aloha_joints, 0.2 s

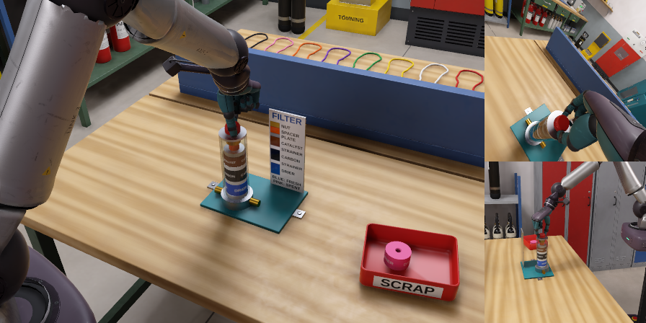R joints 16 35 28 95 7 22 -38, 605 110 206, -1 -1 -100, 82 57 -2, 13, tips 12 26 124, 16 65 125, 7 44 65, -9 41 58, -21 41 52. Torso joints 711. Base. Camera -23 -532 762, 58 57 -59, 68 -73 -5
[0.284, 0.605, 0.491, 1.658, 0.116, 0.390, -0.656, 0.14, 0.012, 0.026, 0.124, 0.016, 0.065, 0.125, 0.007, 0.044, 0.065, -0.009, 0.041, 0.058, -0.021, 0.041, 0.052, 0.711, 0.000, 0.000, 0.000]

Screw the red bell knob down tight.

[-0.162, 0.505, 0.008, 1.745, 0.027, 0.253, -0.041, 0.00, 0.021, 0.048, 0.118, 0.018, 0.047, 0.119, 0.007, 0.045, 0.063, -0.010, 0.042, 0.057, -0.021, 0.041, 0.051, 0.711, 0.000, 0.000, 0.000]
